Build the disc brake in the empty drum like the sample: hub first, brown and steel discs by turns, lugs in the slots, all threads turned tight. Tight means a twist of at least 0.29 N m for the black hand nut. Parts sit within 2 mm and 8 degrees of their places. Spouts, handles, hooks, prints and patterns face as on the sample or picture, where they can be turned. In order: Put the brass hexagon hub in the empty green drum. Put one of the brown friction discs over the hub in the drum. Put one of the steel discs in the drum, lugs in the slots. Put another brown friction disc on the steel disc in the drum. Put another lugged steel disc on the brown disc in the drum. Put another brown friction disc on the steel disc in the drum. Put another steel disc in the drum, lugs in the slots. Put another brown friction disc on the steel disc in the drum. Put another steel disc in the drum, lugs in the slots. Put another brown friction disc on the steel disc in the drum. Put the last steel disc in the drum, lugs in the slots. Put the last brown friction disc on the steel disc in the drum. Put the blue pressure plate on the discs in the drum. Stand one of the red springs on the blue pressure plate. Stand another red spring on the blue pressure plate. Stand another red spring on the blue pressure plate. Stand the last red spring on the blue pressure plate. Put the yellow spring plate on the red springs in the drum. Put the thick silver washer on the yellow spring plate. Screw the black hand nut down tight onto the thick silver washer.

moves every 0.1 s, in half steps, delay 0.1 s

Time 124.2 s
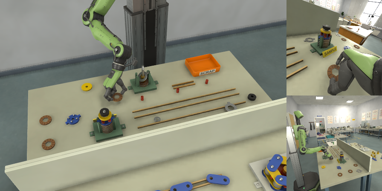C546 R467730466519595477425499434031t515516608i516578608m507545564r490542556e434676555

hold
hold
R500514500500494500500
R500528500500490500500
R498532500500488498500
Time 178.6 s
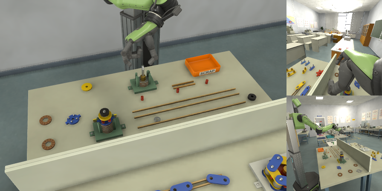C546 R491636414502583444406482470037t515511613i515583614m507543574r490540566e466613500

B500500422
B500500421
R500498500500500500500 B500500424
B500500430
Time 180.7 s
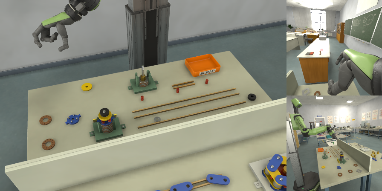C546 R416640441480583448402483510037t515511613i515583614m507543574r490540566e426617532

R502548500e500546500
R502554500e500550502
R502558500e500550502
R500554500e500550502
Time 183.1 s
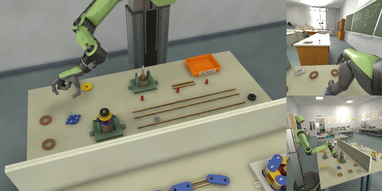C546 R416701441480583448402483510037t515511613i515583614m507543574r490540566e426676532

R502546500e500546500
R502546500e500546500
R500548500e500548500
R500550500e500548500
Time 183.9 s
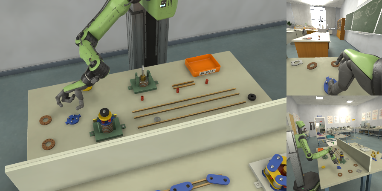C546 R416720441480583448402483510037t515511613i515583614m507543574r490540566e426696532

R500516500e500518500
R500510500e500510500
hold
hold
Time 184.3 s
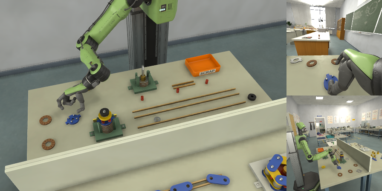C546 R416724441480583448402483511037t515511613i515583614m507543574r490540566e426701532

hold
R483500494502506498500
R465500487504512498500
R444498483508518495500
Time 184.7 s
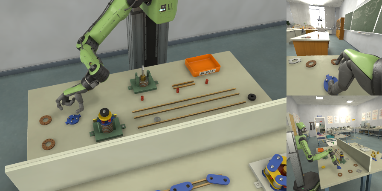C546 R414724440479584449402483513037t515511613i515583614m507543574r490540566e426701531

R430498485509522493500
R422498488511526489500
R425502495513528487500
R434506504515526485500
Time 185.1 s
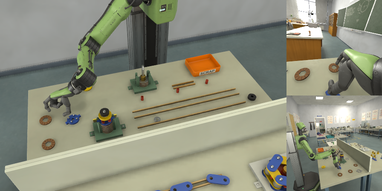C546 R399724437477588459405488528037t515511613i515583614m507543574r490540566e430698524

R443510512514524483500
R453512515514520483500
R467512515512516483500
R479510514509512487500
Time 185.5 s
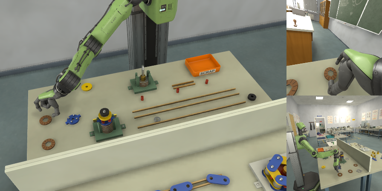C546 R389726439483595472409496542037t515511613i515583614m507543574r490540566e434692516

R489508509505508491500
R495504507
hold
R500500502500500500500
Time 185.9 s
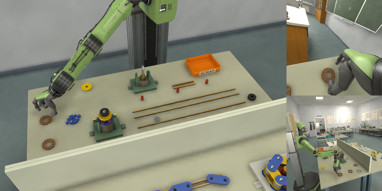C546 R387728441488596476411500546037t515511613i515583614m507543574r490540566e435689513

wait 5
R502500500
hold
hold
hold
R495510492500492500500
R490524485500484500500
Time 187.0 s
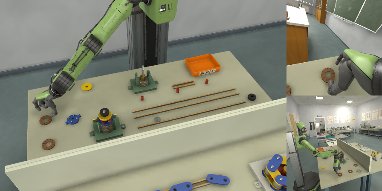C546 R387728441488596476411500546037t515511613i515583614m507543574r490540566e435689513

R490534481500482500500
R492536485500484500500
R497532490498490500500
R500524496
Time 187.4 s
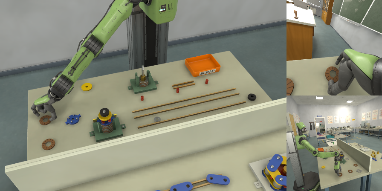C546 R385734438490596475407500536037t515511613i515583614m507543574r490540566e436689512

R500512500
hold
hold
R500508500t501503495i501496494
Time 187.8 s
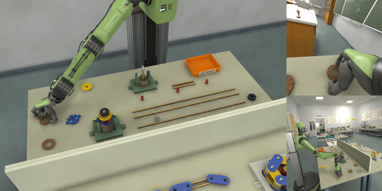C546 R385737437491596474406500534037t515511613i515583614m507543574r490540566e437690512

R500512502t501505494i501495494
R500512502i501495495
R500508502500498502500i500495498
Rt500502500i500498500
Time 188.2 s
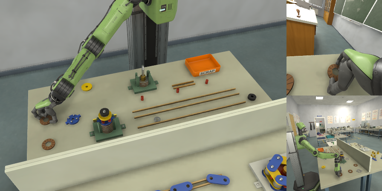C546 R385738437491596474406500534031t517515607i516578608m507543574r490540566e437690512

Rt499504500i500496500m500500497r500500497
hold
Ri501495499m500500497r500500497
R500498500m500500497r500500497
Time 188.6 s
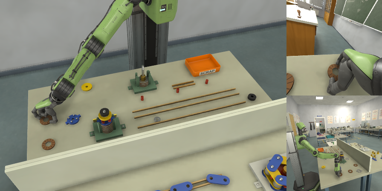C546 R385738437490596474406500533030t517516607i516579608m507543571r490540563e437691513

R500488500502502498500
R500472500m500500497r500500497
R500460500500504500500
R500460502t500505499m500500497r500501498
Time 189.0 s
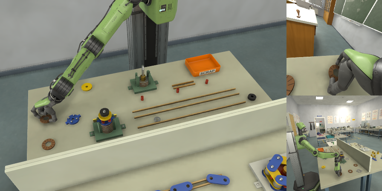C546 R385735437491596475406500534029t516516608i516577608m507543568r490540560e437690512

R500468502m500500497r500501498
R500482500500502500500m500501498
R500492500t500504498i500496499m500501498r500501499
Rt501503499m500501499r499501499
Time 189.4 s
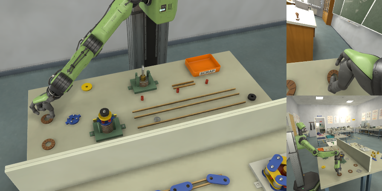C546 R385730438490596474407500536024t516520607i517574607m507544565r490541558e436688512

Rt501502500i500496501m500499510r500499509
Ri500496501
Rt500503500i500496501r500499507
Ri501495500
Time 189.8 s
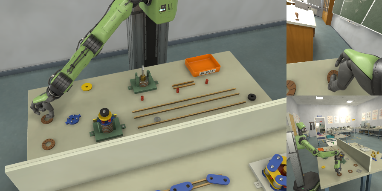C546 R385729438490596474407500536018t517523606i517569608m507543573r490540565e436688512

Rt501504500i501495500
Rt501503500i501495500
Rt500503500i500495500
Rt500503500i500495500
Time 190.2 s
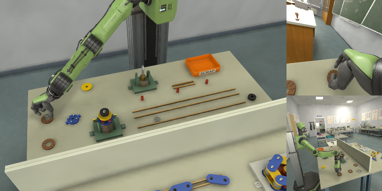C546 R385729438490596474407500536010t517528606i518563608m507543574r490540566e436688512

Rt500503500i500495500
Rt500504500i500495500
Rt500504500i500495500
Rt500504500i500495500
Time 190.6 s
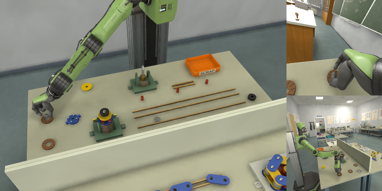C546 R385729438490596474407500536003t517532606i518557608m507543574r490540566e436688512

Rt500504500i500495500
Rt500504500i500497500
R502496500t500496500i499510500
R508484503504502496500t500486500i498520499
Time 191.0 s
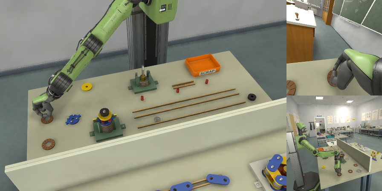C546 R385729438490596474407500536000t517536607i519552608m507543574r490540566e436688512

R517468504509502489500t498479502i497526501
R525452508513502485500t496481506i497521506
R529444511514502481500t497488506
R529444513512500481500
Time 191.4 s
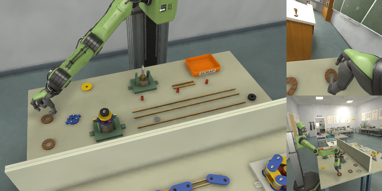C546 R389722439498598481407505537032t515515611i515581612m507543574r490540566e437685510

R525452514510500483500
R521464510509500487500
R515476507505500489500t501500500
R506488503
